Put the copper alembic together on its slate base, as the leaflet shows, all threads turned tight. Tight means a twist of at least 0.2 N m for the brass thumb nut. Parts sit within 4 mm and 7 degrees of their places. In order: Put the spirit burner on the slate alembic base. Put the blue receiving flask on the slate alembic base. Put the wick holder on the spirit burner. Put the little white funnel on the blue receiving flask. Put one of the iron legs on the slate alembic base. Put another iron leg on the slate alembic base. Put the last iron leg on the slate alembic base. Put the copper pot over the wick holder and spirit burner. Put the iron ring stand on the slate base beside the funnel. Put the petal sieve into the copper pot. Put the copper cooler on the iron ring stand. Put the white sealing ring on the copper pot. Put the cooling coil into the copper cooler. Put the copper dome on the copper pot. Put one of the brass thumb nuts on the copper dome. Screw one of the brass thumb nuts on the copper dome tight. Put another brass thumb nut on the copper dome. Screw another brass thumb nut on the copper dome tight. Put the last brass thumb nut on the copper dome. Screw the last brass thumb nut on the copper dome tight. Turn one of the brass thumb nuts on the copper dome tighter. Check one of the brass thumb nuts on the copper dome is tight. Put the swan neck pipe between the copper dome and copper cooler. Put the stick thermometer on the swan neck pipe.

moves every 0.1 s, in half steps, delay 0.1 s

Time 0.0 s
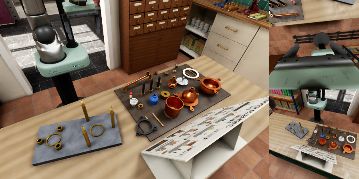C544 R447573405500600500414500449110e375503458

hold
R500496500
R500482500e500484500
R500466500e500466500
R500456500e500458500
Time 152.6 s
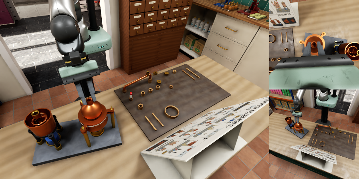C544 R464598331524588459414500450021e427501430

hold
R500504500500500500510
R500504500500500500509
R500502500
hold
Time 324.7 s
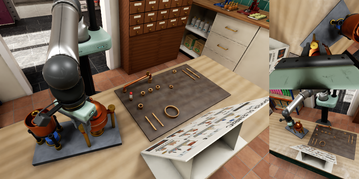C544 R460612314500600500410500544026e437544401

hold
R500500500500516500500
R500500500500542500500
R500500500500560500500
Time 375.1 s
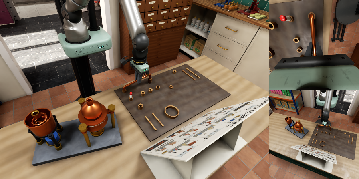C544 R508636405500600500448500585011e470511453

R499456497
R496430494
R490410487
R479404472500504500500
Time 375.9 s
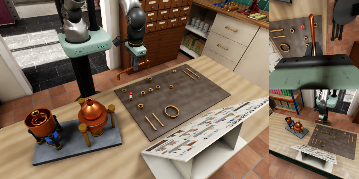C544 R499606393501600500452500587011e455498455

R435468419499508502500
R435474419499508502500
R435474419500508500500
R434472418500508500500
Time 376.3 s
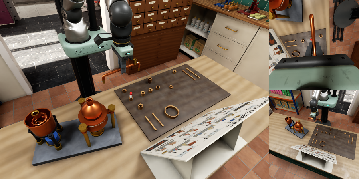C544 R485599375500600500457500590011e450499447

R434472418500508500500
R435472419500508500500
R435472419500510500500
R435474419500510500500
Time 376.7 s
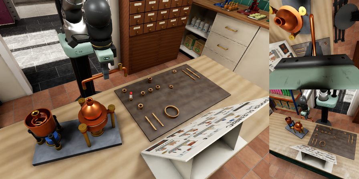C544 R470592357500600501463499593011e446503437

R436474417500508500500
R434472416500508500500
R435474420500508500500
R438478424498508499500
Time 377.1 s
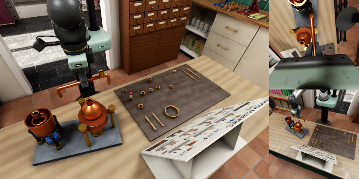C544 R455586338500600501470499595011e441511424

R444484430498508499500
R465504454
R485524479
R498518495499500502500
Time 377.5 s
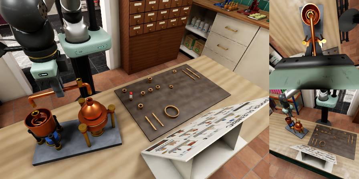C544 R445584326501600501474499596011e436518415

R498506499
hold
hold
hold
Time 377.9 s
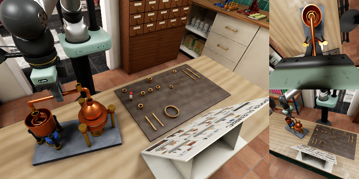C544 R445587325500600501474499596011e437520415

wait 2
R500510500
R498520499499500497500
R498522499
R497518501
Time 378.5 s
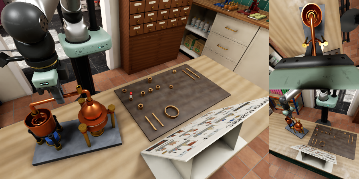C544 R444590325501600500474500596011e436520414

R500518500
R502516501
R502508501
hold
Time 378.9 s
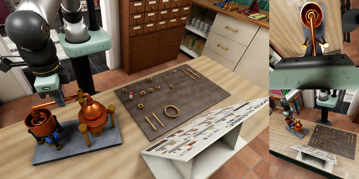C544 R444593325501600500474500596011e437520414

hold
R500504500500500500513
hold
hold
hold
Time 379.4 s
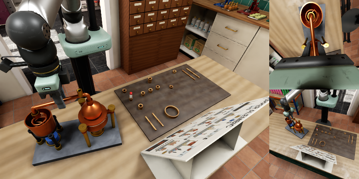C544 R444594325501600500474500596024e437520414

R500488500
R500468500
R500444500500498500500
R503422503500496500500
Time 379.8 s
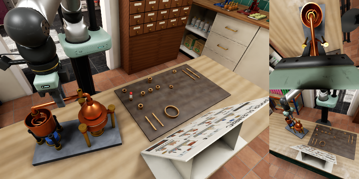C544 R444589325501600500473500596024e436519415

R514416514500488500500
R531422531500474500500
R548456547500460500500
R561504558500450500500
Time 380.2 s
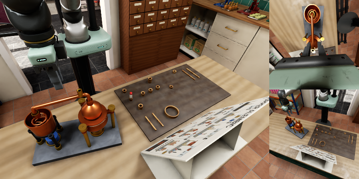C544 R449572330501600500459501591024e437512421

R568536563502446501500
R567546565502446501500
R565548564500444500500
R565548564500444500500
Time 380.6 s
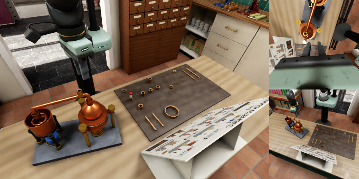C544 R464580344500600501426500567024e441505431

R565550564500446500500
R568550563500446500500
R567548565500446500500
R565548564500446500500
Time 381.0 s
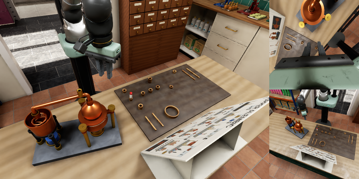C544 R479591359500600500404500530024e445502438

R564550562500446500500
R562554561500448500500
R556566554500454500500
R543580543500464500500
